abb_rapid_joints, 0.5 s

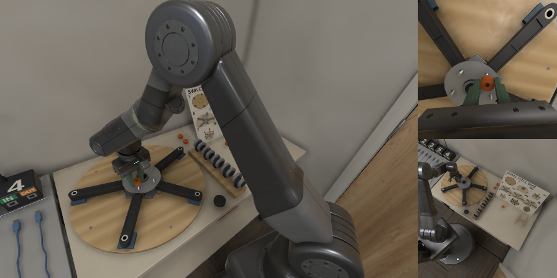R joints -41 50 80 0 50 -165, 511 309 88, 0 0 -100, -44 90 0, 27. Torso joints 462. Base. Camera 14 311 641, 69 -39 -61, -43 -90 9
MoveAbsJ [-41.2,50.2,80.1,0.2,49.7,-165.1], vmax, fine, tool0;
g_MoveTo 27.3;
Set_torso [461.8];
Set_base [0.0,0.0,0.0];

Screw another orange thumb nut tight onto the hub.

MoveAbsJ [-41.0,50.2,80.4,0.3,49.3,-165.1], vmax, fine, tool0;
g_MoveTo 14.8;
Set_base [0.0,-0.1,0.0];
